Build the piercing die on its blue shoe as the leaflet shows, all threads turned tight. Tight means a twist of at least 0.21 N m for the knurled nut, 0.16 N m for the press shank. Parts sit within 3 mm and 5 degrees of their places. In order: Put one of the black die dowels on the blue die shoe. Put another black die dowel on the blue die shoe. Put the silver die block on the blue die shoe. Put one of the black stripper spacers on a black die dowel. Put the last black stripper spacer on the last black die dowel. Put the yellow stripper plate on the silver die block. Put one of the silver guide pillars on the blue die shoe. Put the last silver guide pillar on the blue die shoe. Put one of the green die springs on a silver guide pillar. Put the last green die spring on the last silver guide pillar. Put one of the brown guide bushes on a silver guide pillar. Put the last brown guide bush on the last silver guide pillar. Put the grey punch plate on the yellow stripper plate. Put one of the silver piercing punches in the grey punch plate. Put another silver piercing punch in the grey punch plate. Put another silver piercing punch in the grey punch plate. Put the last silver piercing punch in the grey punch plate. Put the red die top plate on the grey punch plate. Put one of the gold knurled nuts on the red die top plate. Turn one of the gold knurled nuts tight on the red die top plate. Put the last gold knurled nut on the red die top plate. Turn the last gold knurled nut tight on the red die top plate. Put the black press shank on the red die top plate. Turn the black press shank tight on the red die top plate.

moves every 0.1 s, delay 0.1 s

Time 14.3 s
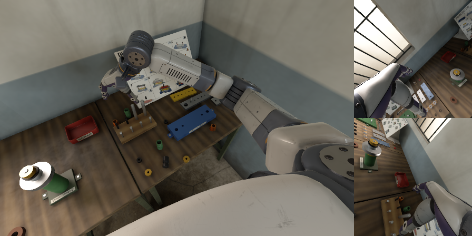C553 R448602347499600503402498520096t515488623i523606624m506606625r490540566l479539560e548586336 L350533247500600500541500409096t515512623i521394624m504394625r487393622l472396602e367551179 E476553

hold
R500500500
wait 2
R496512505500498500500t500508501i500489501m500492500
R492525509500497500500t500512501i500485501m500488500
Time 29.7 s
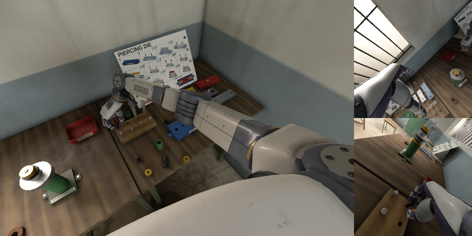C553 R427651353500600500418500442018t515530624i524563625m506563626r490540566l479539559e510588325 L350533247500600500541500409096t515512623i521394624m504394625r487393622l472396602e367551179 E476553

Rt500504500i500495500m500494500
Rt500504500i499495500m500494500
Rt500504500i499495500m500494499
Rt500504500i500495500m500495499
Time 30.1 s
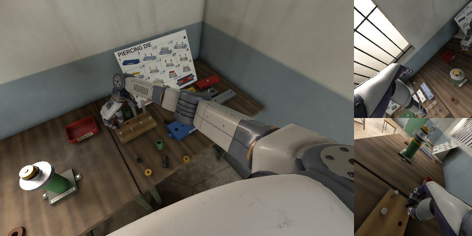C553 R427651353500600500418500442007t515534624i524557626m506556626r490540566l479539559e510588325 L350533247500600500541500409096t515512623i521394624m504394625r487393622l472396602e367551179 E476553

Ri500496500
Rt500504498i499498499m500499499
Rt500508497i499497498m500498498r500500497l500500497
Rl501500497
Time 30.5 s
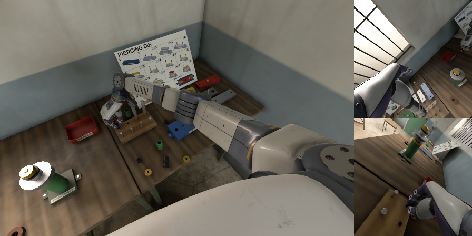C553 R427651353500600500418500442002t515536625i524554626m506552625r490540566l479539559e510588325 L350533247500600500541500409096t515512623i521394624m504394625r487393622l472396602e367551179 E476553

R500492500i499495498m500496499r500500497
R500476500r500500497l501501498
R507462501500503500500l500500498
R519454501499506500500t501506499i499496499m500498499r500500497l500500498
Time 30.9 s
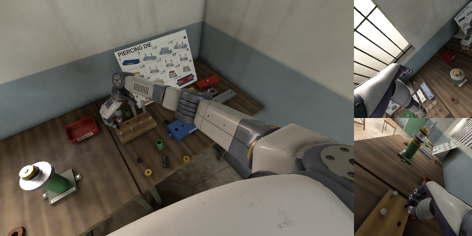C553 R427648352500600500418500442001t515537624i524554625m506552625r490540562l479539556e512587326 L350533247500600500541500409096t515512623i521394624m504394625r487393622l472396602e367551179 E476553

R536462501499511500500t501505499r500501498l500501498
R551477502499516500500t501506499
R561493502499519500500t500506498i499495498e580512509
R564499502500520500500t500507498r500501499l500501499
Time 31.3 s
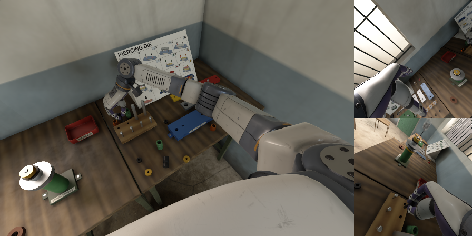C553 R438634353500600500412500453001t516537624i524555626m506552625r490540559l479540553e531589333 L350533247500600500541500409096t515512623i521394624m504394625r487393622l472396602e368551179 E476553

R563500501500520500500
R563501501499520500500m500497499r500501499
R563501502499520500500r500501499
R564500502499519500500
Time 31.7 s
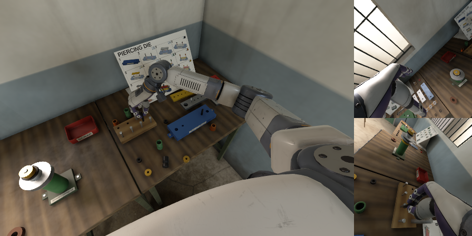C553 R463633354500600500402500479000t515538624i524554625m506552625r490541558l478541553e561591332 L350533247500600500541500409096t515512623i521394624m504394625r487393622l472396602e367551179 E476553

R564500502500519500500
R563500502500520500500
R562504502500520499500
R559510502499519499500
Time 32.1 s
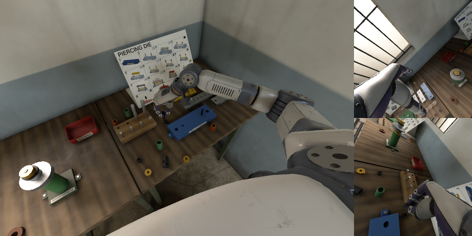C553 R487633355499600500400499505000t515538624i524554625m506551625r490542558l478541553e587589324 L350533247500600500541500409096t515512623i521394624m504394625r487393622l472396602e367551179 E476553

R547519502499514500500
R528526502500508500500
R512525501500504500500e507500493
R502515500
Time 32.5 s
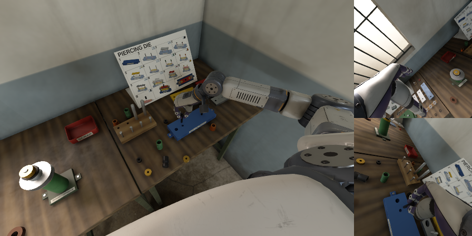C553 R506639356500600500403500525000t515538624i524554625m506551625r490542558l478541552e602584315 L350533247500600500541500409096t515512623i521394624m504394625r487393622l472396602e367551179 E476553

hold
hold
hold
R500500500
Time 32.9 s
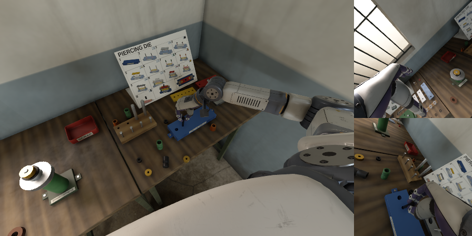C553 R507643356500600500403500526000t515538624i524554625m506551625r490542558l478541552e603585315 L350533247500600500541500409096t515512623i521394624m504394625r487393622l472396602e368551179 E476553

R499501501500500499500
R498501502500500498500
R498503501
R499504500
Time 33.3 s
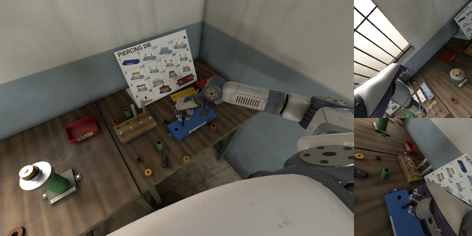C553 R506644356501600500403501526000t515538624i524554625m506551625r490542558l478541552e602585315 L350533247500600500541500409096t515512623i521394624m504394625r487393622l472396602e367551179 E476553

R500506500
R501506500t501507498m500499499
R500507500
R500507500
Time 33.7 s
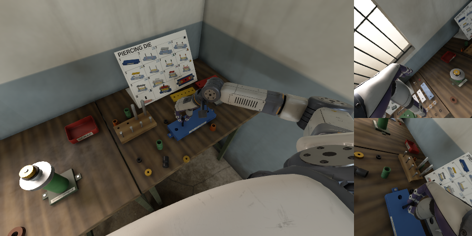C553 R506646356501600500403501526000t516538624i524554625m506551625r490542558l478541552e601586315 L350533247500600500541500409096t515512623i521394624m504394625r487393622l472396602e367551179 E476553

R500506500
R500506500
R500506500
R500506500
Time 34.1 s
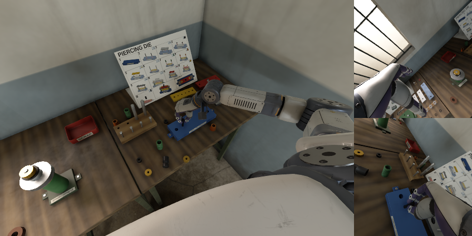C553 R506648356501600500403501526000t516538624i524555626m506551625r490542558l478541552e601587315 L350533247500600500541500409096t515512623i521394624m504394625r487393622l472396602e367551179 E476553

R500506500
R500506500
hold
hold
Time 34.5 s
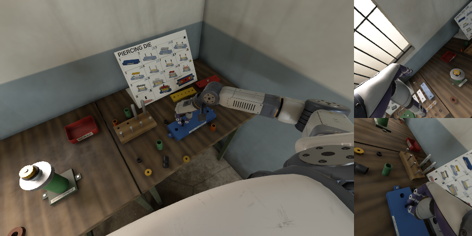C553 R506650356501600500403501526000t516538624i524555626m506551625r490542558l478541552e600588315 L350533247500600500541500409096t515512623i521394624m504394625r487393622l472396602e367551179 E476553

hold
R500500500t501505498
Rt500502500i499498500m500499500
Rt500499500i500501500m500501500
Rt500497500i500503500m500503500
